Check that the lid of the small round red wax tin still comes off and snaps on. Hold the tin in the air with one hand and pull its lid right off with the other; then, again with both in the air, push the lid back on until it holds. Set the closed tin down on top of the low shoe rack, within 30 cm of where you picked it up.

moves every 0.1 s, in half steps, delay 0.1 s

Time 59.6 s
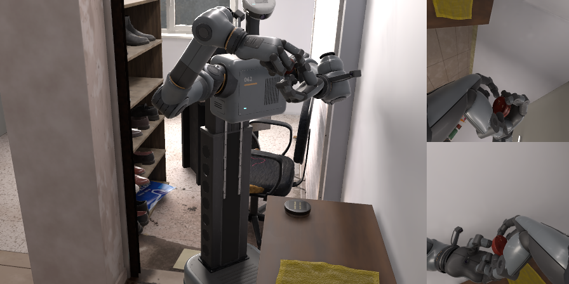C522 R548561514564574517558467425019t518522608i526570609m506545564r486543556e468598577 L544558514434428476542439567019t517478608i526430609m506456568r487458560e604601629

Rt504509498i499491497 Lt502483494i499516492m500500499r500500499
R499498502t503508498i499491497
R497496501t502508498i499492497 Lt502482494i499517492m500500499
Rt501507498
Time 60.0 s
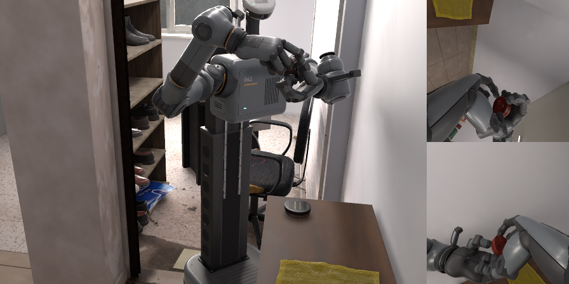C522 R547560514564574517558467425020t519522608i526570609m506545564r486543556e468597577 L544558514434428477542439567018t517478608i526431609m506456567r487458559e604601629

R497496501i499493497 Lt503480493i499518491m500499499r500500499
R496494499t501507498i499493498
R496494499t502506498 Lt504479492i499519491m500499499
R496494499
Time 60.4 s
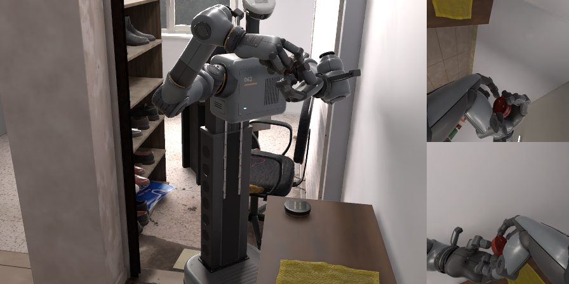C522 R547560513564575517558467425021t518521608i526571609m506545564r486543556e468597577 L544558514434428477542439567019t516478609i526431609m506455566r487458558e604601629

R496494500 Lt504478491i499520490m500500499r500499499
Li499521488m500500499
Rt501506498 Lt504477490
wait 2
R496496499
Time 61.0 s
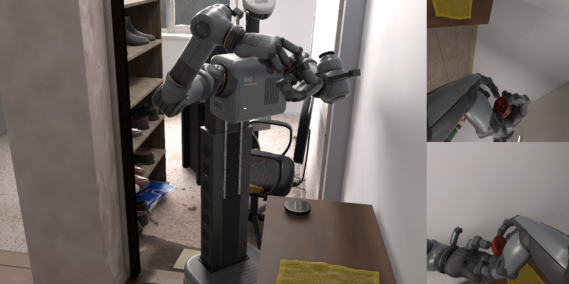C522 R547559513564575517558467425021t519521608i526571610m506545564r486543556e468597577 L544557514434428477542439567019t516478609i526431610m506455565r486457557e604601629

R494494498
hold
R494492498
hold
hold
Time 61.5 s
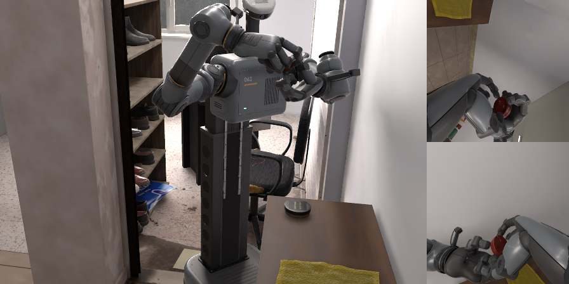C522 R546559513564575517558468425021t519521608i526570610m506545564r486543556e468596577 L543557514434428477542439567019t516478609i526431610m506455565r486457557e603601629

hold
R496494500t500506498i499495497
Ri499495498m500499501r500499501
Rt500505499m500499502r500499502 Lt504476489i498522487m500500499r500500499
Ri499495498
Rm500500502r500499502
Rt501505498i500496498m500500502
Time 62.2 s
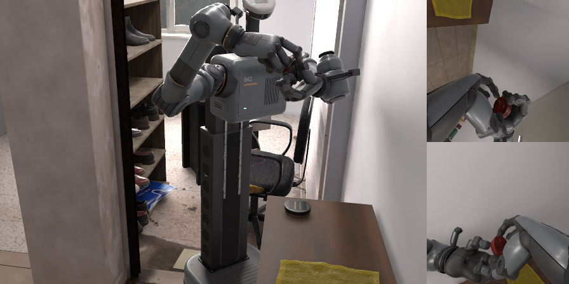C522 R546559513564575517558467425021t518520609i526571610m506544565r487542558e468596577 L543557514434429477542439567019t516478609i526431610m506455564r486457557e603601629

Rt501504498r500499502
R496492500m500500502
R494490500t500504498i500497498m500499502r500500502
Rm500499502r500500502
Rm500500502
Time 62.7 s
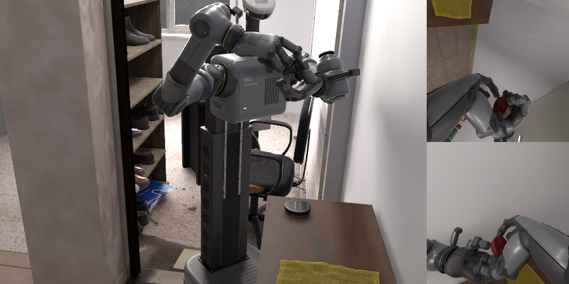C522 R546559513564575518558468425021t518520609i526571610m506544568r487541560e468596577 L543557514434428477542439567018t516478609i526431610m506455564r486457557e603601629

Rt500503499m500500502r500500502
hold
Ri500497499
R497496501m500500501
R502498501
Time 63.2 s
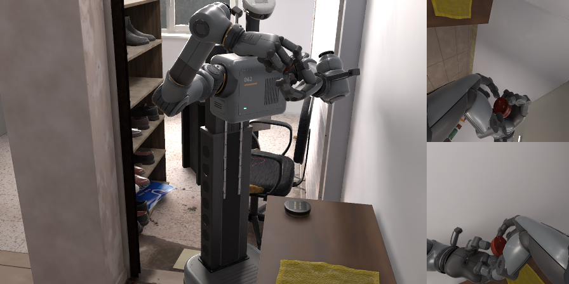C522 R546558513564575517558468425022t518520609i526571610m506544570r487541563e468596577 L543557514434428477542439567018t515478609i526431610m506455564r486457557e603601629

R502500501r500499501
R504502501 L506504500t506476489
R504502506499500502500 L509504505
R509502510497500503500 L512506509497500503500
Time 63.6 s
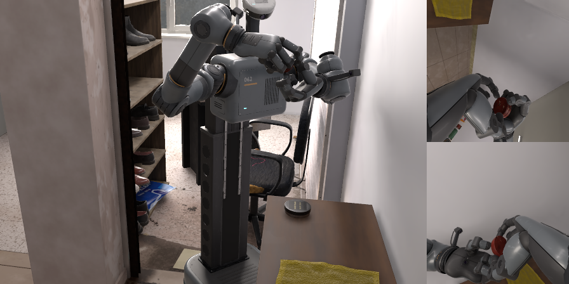C522 R547559513564575517558467425021t517520608i526571610m506544571r487540564e468597577 L544558514434429477542439567018t515478609i526431610m506455564r486457557e604601629

R512502513493500508500 L515506512493500508500
R515502516491500512500 L516508515489500511500
R518504520488500515500 L517508517488500515500
R520504520485500516500 L519510518487500518500
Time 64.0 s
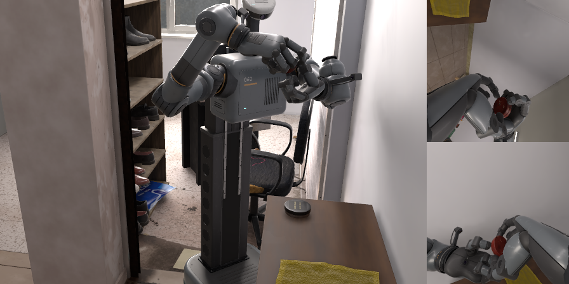C522 R549560516560579514559467427021t517520608i526571610m506544571r487540564e468596577 L546559516438425480545444570019t516478609i526431610m506455564r486457557e606606630

R524506526484498520500 L522510521481500521500e493550512
R527506530481498523500 L526512527479500522500e491550512
R531508531480500524500 L528512528480500524500e487550512
R531508531480500524500 L528512528480500524500e481544510
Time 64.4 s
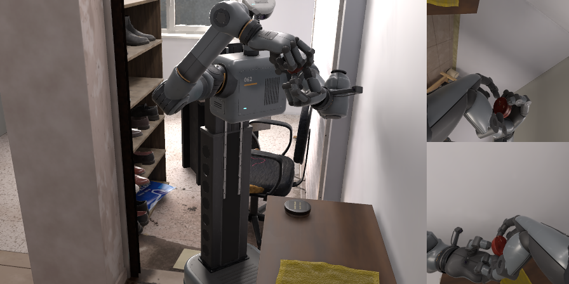C522 R554562521548588504565467431021t517520608i526571610m506544571r487540564e469594577 L551560521449414490552460576019t516478609i526431610m506455564r486457557e604617632

R526506527481498521500 L525512524481498523500e484534509
R521504523485498518500 L521508519482498519500e485520505
R516504519488500515500 L517508517485500516500e486514503
R515504516489500513500 L516506515488500515500e488512504
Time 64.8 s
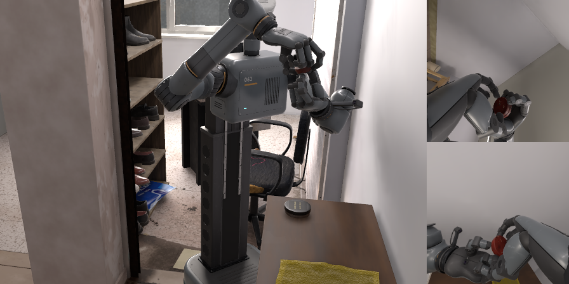C522 R559564526533594491570469436021t518520608i526571610m506544571r487540564e471592576 L557562527464407502556480581019t516478609i526431610m506455564r486457556e601624633

R514504514493500508500 L514506514492500510500e499510504
R512502513497500503500 L512506513e509512505
L508502507e507506503
R501500503
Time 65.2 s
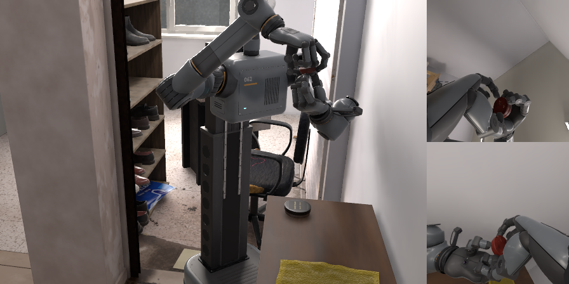C522 R562565529527595486572470438021t518520608i526571610m506544571r487540564e472591576 L560563530471405507557489582019t516478609i526431610m506455564r486457556e601627635

Lt506476488
hold
hold
R499494502
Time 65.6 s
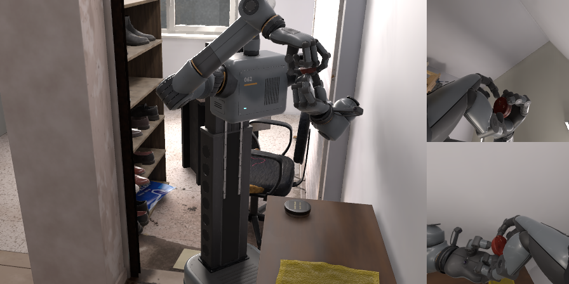C522 R562565529527595485572470438021t518521608i526571610m506544571r487540564e472591576 L560563530471405507557488581019t516478609i526431610m506455564r486457557e601627635

R499492502
R497490501
R497490501
hold
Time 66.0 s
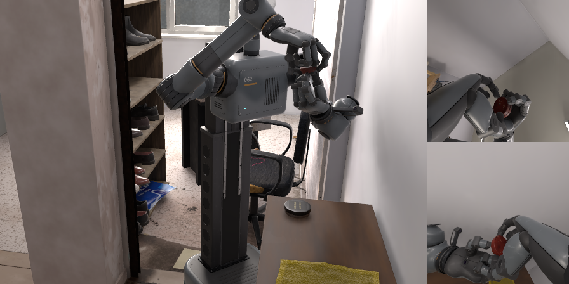C522 R562565529527595486572470437021t518520608i526572610m506544571r487540564e472590576 L560563530471405507557489581019t517478609i526431610m506455564r486457557e601627635

hold
hold
R499490504t500508497i499491496
R497488503t501516495i499484493m500500499r500501498
Rt502524491i498477488m500500497r500500497
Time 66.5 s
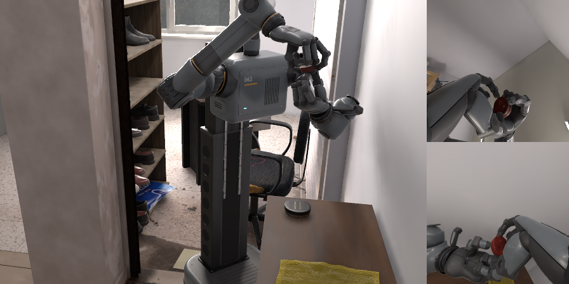C522 R562564529527595486572470437020t518521608i526571610m506544571r487540564e472590576 L560563530471405508557489581019t517478609i526431610m506455564r486457557e601627635

Rt502525490i498477487
Rm500500497r500500497
Rm500500497
Rt504523491m500500497r500501497
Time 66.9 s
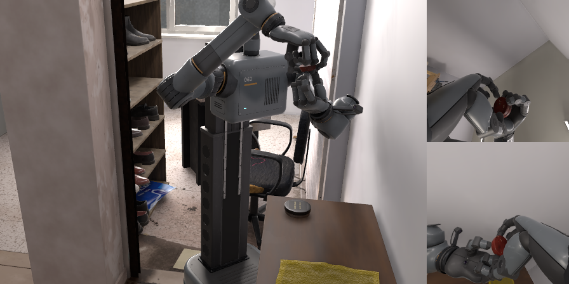C522 R562564529527595486572470437018t516523608i526570610m506544568r487541560e472590576 L560562530471405507557489582018t516478609i526431610m506455564r486457557e601627635

R497490501500498500500m500500497
hold
Rm500501498r500501498
hold
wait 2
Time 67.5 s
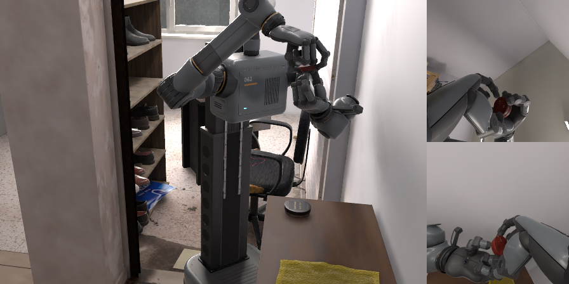C522 R562564529527595486572470438018t516523608i526570610m506545563r486542556e472590575 L560562530471405507557489582018t516478609i526431610m506455564r486457556e601627634

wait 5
R499488504
hold
hold
Lt507476488
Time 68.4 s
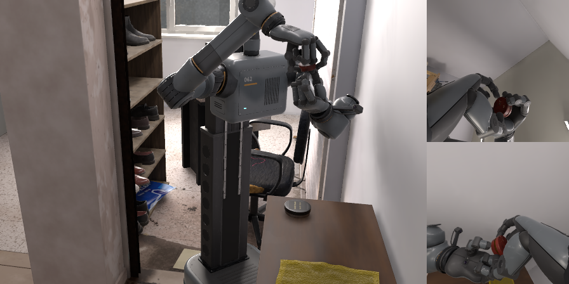C522 R562564530527595486572470438018t516523608i526570610m506545563r486542556e473590575 L560562530471405508557489582018t516478609i526431610m506455564r486457557e601627635

R497492501
hold
R499496502
R499498502
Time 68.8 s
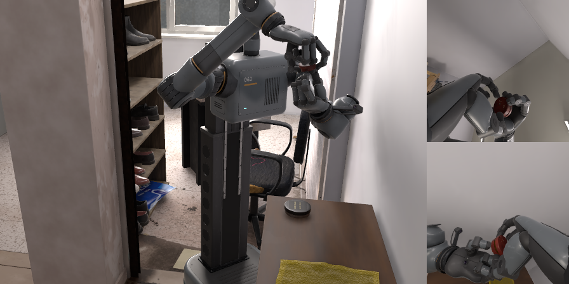C522 R562564529527595486572470438018t516523608i526570610m506545563r486542556e473590575 L560562530471405508557489582018t517478609i526431610m506455564r486457557e601627635

R499502502
R500504500 L503508499
R502504501
hold
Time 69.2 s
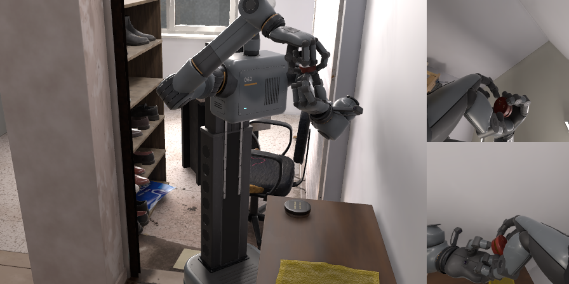C522 R562565529527595486572470438018t516523608i526570610m506545563r486542556e472590576 L560563530471405507557489582018t516478609i526431610m506455564r486457557e601627635

hold
R499500502
hold
hold
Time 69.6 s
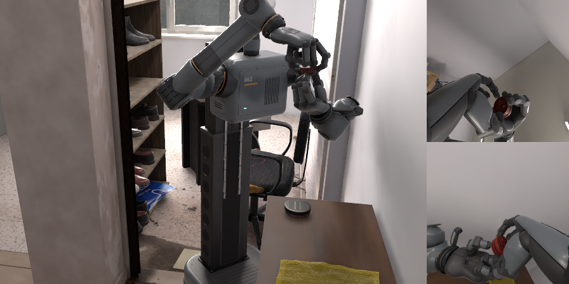C522 R562565529527595486572470438018t516523608i526570610m506545563r486542556e472591576 L561563530471405507557489582018t516478609i526431610m506455564r486457556e601627635

Rt504518494i499482491
Rt501506499i499493498
Rt500499500i500500501
Rt500499500i500501500
Rt500498499i500501499
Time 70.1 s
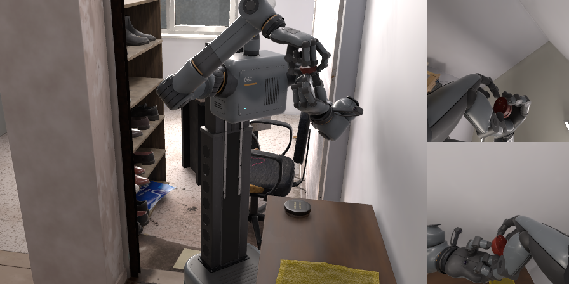C522 R562565529527595486572470438021t516521609i526572611m506545563r486542556e472591576 L561564530471405507557489582018t517478609i526431610m506455564r486457556e601627635

Rt500498500i500501499
Rt500494500i501505499m500500502r500499502
Rt501495500i501505499m500499506r500499505
Rt501497499i500504498m500498507r500498506
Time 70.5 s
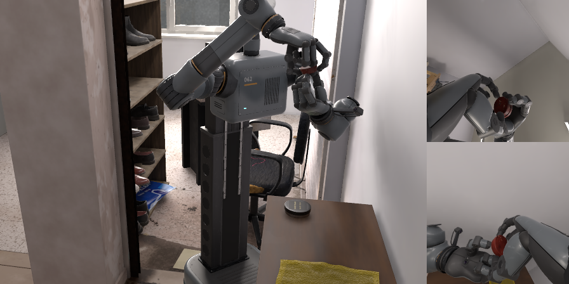C522 R562565529527595486573470438026t516518608i527576610m506545564r487542557e472591576 L561564530471405507557488582019t518478609i526431610m506455564r486457557e601627635

Ri500500499m500499507r500498506
Rm500500506r500499505
Rr500500504
hold
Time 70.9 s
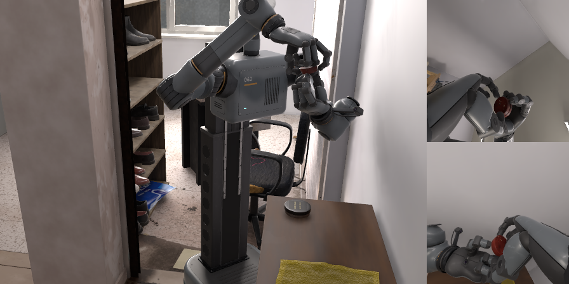C522 R562565530527595486573470438028t517516607i527577609m506543573r487540564e472591576 L561564530471405507557489581019t518478609i526431610m506455564r486457557e601627635

hold
R500494500r500500501
R498488499
R498490499m500500501
hold
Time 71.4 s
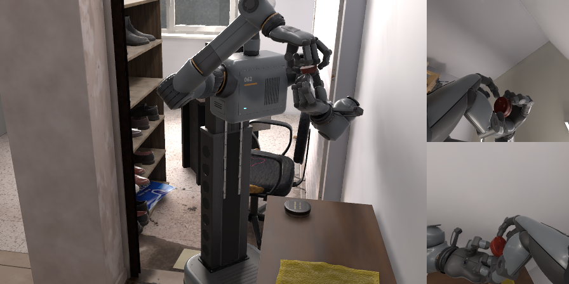C522 R562564529527595486573470438028t517516607i527577609m506544574r487540567e473590575 L561564530471405507557489581019t518478609i526431610m506455564r486457557e601627635

hold
hold
Rt500505500i499495500
hold
hold
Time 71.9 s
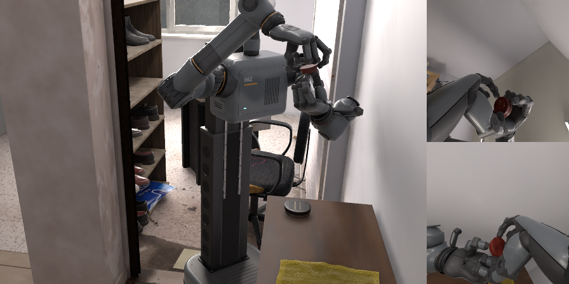C522 R562563529527595486573470438025t517518607i527575609m506544575r487540567e473590575 L561564530471405507557489581019t518478609i526431610m506455564r486457557e601627635

Rt501501500
Rt501506499i499493498m500500497r500501498
Rt501512497i499488495r500500497
Rt501513497i499487495m500500497
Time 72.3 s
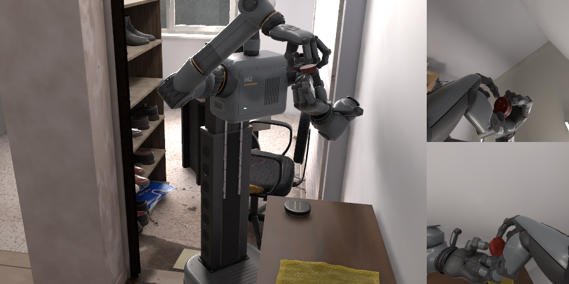C522 R562563529527595486573470438023t517519608i526573609m506544574r487540566e473590575 L561564530471405507557489581019t518478609i526431610m506455564r486457556e601627635

Rt502514497i499486495m500500497r500500497
Rm500500497r500500497
Rm500500497
Rt503514496m500500497r500500497
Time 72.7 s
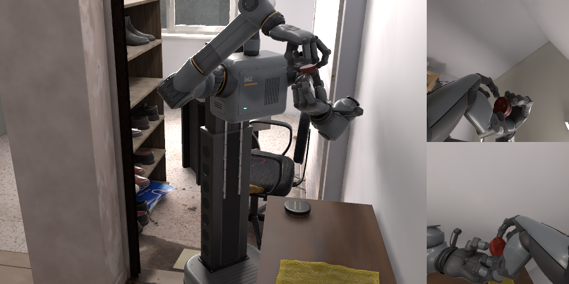C522 R562563529527595486573470438022t516520608i526572608m506544570r487540562e473590575 L561564530471405507557489581019t518478609i526431610m506455564r486457556e601627635

hold
Rm500500497r500500497
hold
Rm500500497r500501498
R499498502
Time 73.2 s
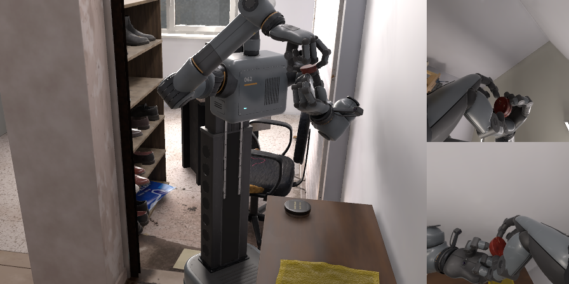C522 R562563529527595486573470438022t516520607i526573609m506544566r487540558e473590575 L561564530471405507557489581019t518478609i526431610m506455564r486457557e601627635

R499494504
R496484505m500501499r500501499
R494474504
R489460506
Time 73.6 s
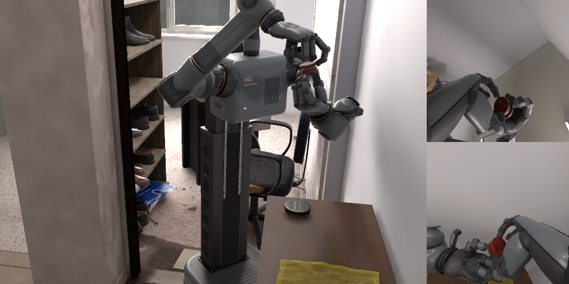C522 R561561530527595486572470438022t516520607i526573609m506544564r487542557e473589575 L561564530471405507557489581019t518478609i526431610m506455564r486457557e601627635

R486444510
R486444510
R489454506
R494472504
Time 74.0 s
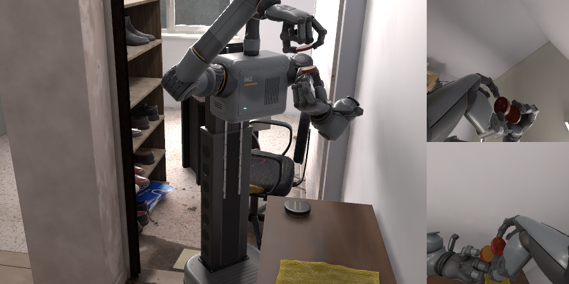C522 R559550531527595486572470438022t516520607i526573609m506545564r487542557e476583575 L561564530471405507557489581019t518478609i526431610m506455564r486457557e601627635

R497488501
hold
hold
hold
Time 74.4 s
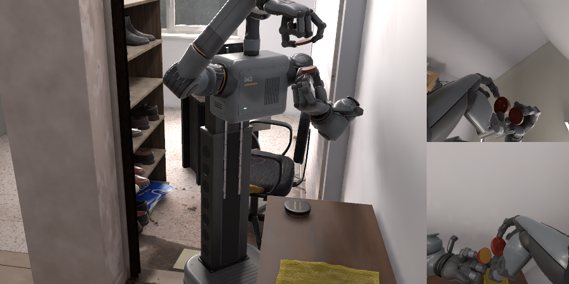C522 R558548531527595486572470438022t516520607i526573609m506545564r487542557e477581575 L561564530471405507557489581019t518478609i526431610m506455564r486457557e601627635

R485496494497504497500 L486494491497504497500e495470490
R467490485497506492500 L475488482497506492500e494442476
R453490478500504478500 L470484478499504480500e510430480
R447494476504502467500 L474486479504502467500e526428482
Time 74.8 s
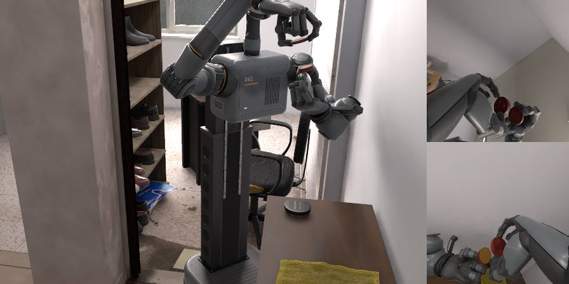C522 R554546529531594484569466437022t516520607i526573609m506545564r487542557e475582576 L557562528467406509559487580019t518478609i526431610m506455564r486457556e600621632

R451496477505500464500 L482486480506500462500e527434491
R458496480505500464500 L487486482506498462500e514446492
R464500482505498464500e458544516 L490486486506498462500
R466504483508496462500 L490484488508498462500
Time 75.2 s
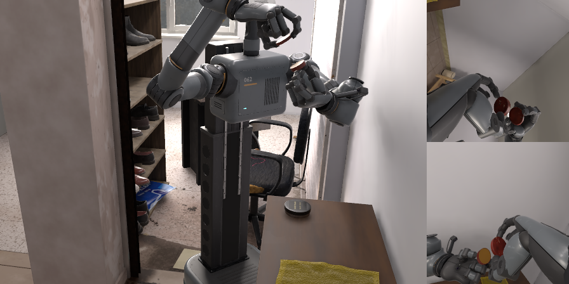C522 R545545524555582487558451435022t516520607i526573609m506545564r487542557e464591579 L552560523442419506552469579019t518478609i526431610m506455564r486457556e604607629

R467506481508496462500 L494486489507496464500
R471510480507496464500 L495488490507494464500
R479512483507494464500 L499490491508492462500
R483514487507494464500 L502488494508492462500
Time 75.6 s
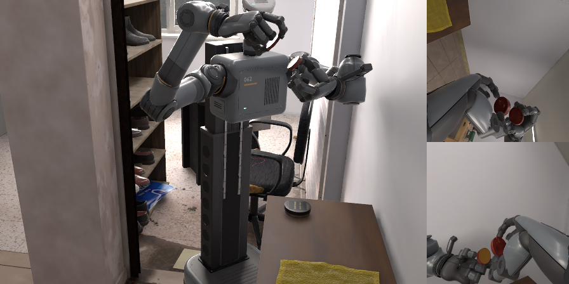C522 R538546520577564494545440434022t516520607i526573609m506545564r487542557e458602582 L550558520422438500538451578019t518478609i526431610m506455564r486457556e607596629

R487516489507492464500 L505490498507492464500
R489516489507492464500 L504490500507492464500
R494520489509490465500 L506492500507490464500
R497522490511490466500 L507492503509490465500
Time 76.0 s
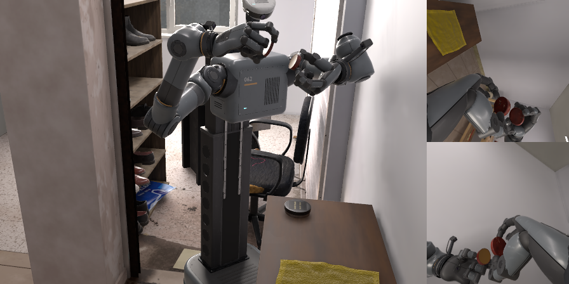C522 R536549518591541502531433432022t516520607i526573609m506545564r487542557e460616583 L550557520408461491518439577019t518478609i526431610m506455564r486457556e610585631

R503524493511490466500 L511494504511488466500t504476488i498522488
R508524497509488465500 L512494507511488466500
R511526498511488466500 L516496508511488466500
R514528497513488466500 L515498510511488466500
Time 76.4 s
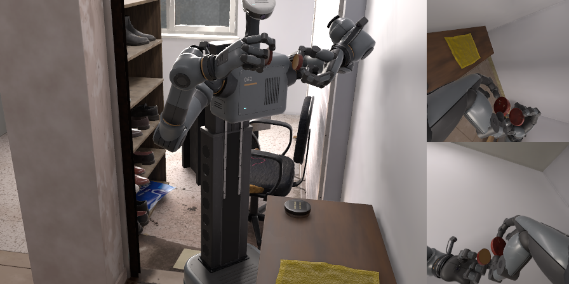C522 R537553517598515512519432429022t516520607i526573609m506545564r487542557e466629585 L552557520403487481495431573018t517478609i526431610m506455564r486457556e611575633

R518528498513488466500 L517498511511488466500e492452516
R522532500513486466500 L519498512513488466500e485452516
R525532503513486466500 L520500514515486467500
R528532504513488466500 L520502514515486467500
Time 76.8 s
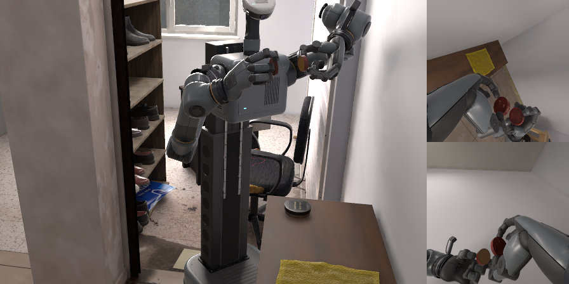C522 R541558517597488522509436424022t516520607i526573609m506545564r487542557e475641588 L557558522405514472470430564018t517478609i526430610m506455564r486457556e610566637

R533532508514486469500 L522504515515486467500
R536534507516486470500 L524504516517486468500
R538536508516486470500 L527506514516488470500
R541536511516486470500e554536533 L524508516516488470500
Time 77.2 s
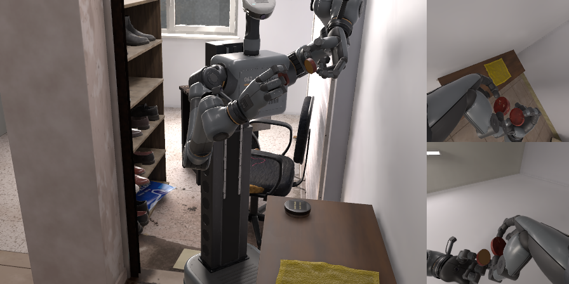C522 R548565519588463529503443418022t516520607i526573609m506545564r487542557e488651593 L562560525415540465447433552018t517477609i526430610m506455564r486457556e605559639

R544536513518486470500e554532538 L526510516518486469500
R546536515519486473500 L530512518518486470500
R545532517515488484500t504514496r500501500 L533518519515490484500
R543528516510492495500e510514519 L536522518510492495500
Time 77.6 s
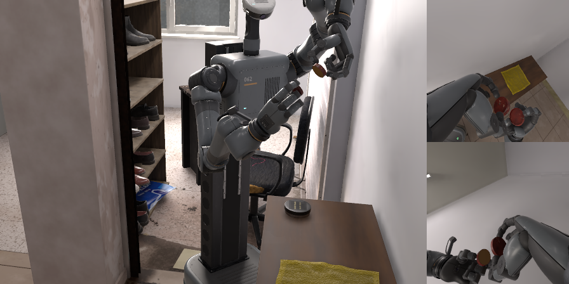C522 R557571522575441531501455411022t516520607i526573609m506545564r487542557e500658601 L569563528429561464429440538018t517477609i526430610m506455564r486457556e597556639

R528516511504496501500e493506506 L528516511
L511506504502498501500
R497500501
hold
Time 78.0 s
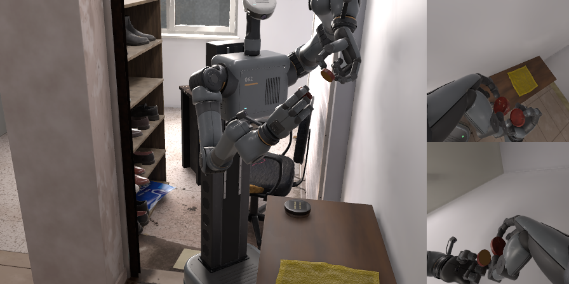C522 R562574524574440531503457410022t517520607i526573609m506545564r486543557e501660604 L574566530431563464428439533018t517477609i526430610m506455564r486457556e602556640

hold
hold
R519488507
R534476513
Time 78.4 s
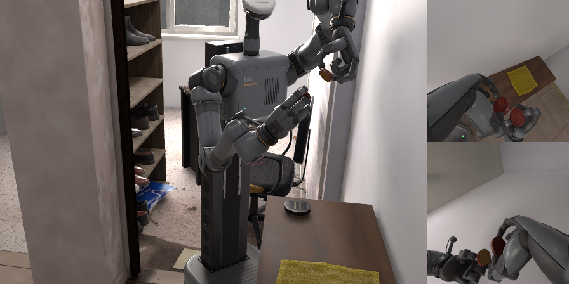C522 R562574524574441531503457410022t517520607i526573609m506545564r486543557e501660604 L573566530431563464428439533018t517477609i526430610m506455564r486457556e602556640

R542468518
R545468522
R536472518
R525480512
